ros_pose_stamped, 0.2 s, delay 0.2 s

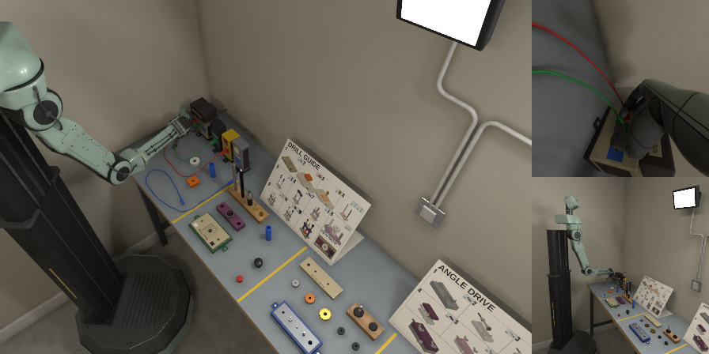R 320 599 62, 46 49 -74, -70 71 4, 5, tips 23 38 128, 24 70 130, 8 55 76, -14 52 67. Base. Camera 741 -776 1379, -4 63 -77, 100 6 0
pose: {position: {x: 0.3199, y: 0.5989, z: 0.0623}, orientation: {x: -0.346, y: 0.866, z: 0.155, w: 0.327}}
gripper: {position: 0.0051}
thumb: {thumb_x: 0.0225, thumb_y: 0.0382, thumb_z: 0.1281}
index: {index_x: 0.0242, index_y: 0.0701, index_z: 0.1304}
middle: {middle_x: 0.0082, middle_y: 0.0546, middle_z: 0.0757}
ring: {ring_x: -0.0135, ring_y: 0.0523, ring_z: 0.0674}
base: {forward: 0.0000, left: 0.0000, turn_left: 0.000}

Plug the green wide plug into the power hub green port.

pose: {position: {x: 0.3227, y: 0.6016, z: 0.0624}, orientation: {x: -0.345, y: 0.866, z: 0.155, w: 0.327}}
gripper: {position: 0.0000}
thumb: {thumb_x: 0.0246, thumb_y: 0.0582, thumb_z: 0.1181}
index: {index_x: 0.0284, index_y: 0.0521, index_z: 0.1194}
middle: {middle_x: 0.0082, middle_y: 0.0544, middle_z: 0.0752}
ring: {ring_x: -0.0135, ring_y: 0.0523, ring_z: 0.0675}
